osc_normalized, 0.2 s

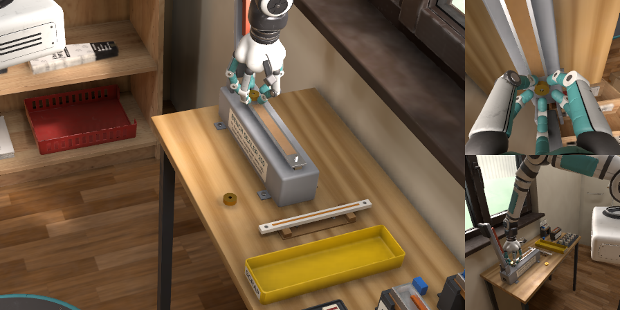R 619 -44 113, 3 13 -99, -15 98 13, 35, tips 0 -26 147, 25 -8 147, 15 21 147, -15 21 147, -24 -8 147. Base. Camera -294 -1064 1051, 50 59 -63, 80 -60 7

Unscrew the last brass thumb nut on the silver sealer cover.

[0.000, 0.000, 0.000, 0.019, 0.086, -0.629, 0.57, 0.000, 0.000, 0.000, 0.000, 0.000, 0.000, 0.000, 0.000, 0.000, 0.000, 0.000, 0.000, 0.000, 0.000, 0.000, 0.000, 0.000, 0.000]
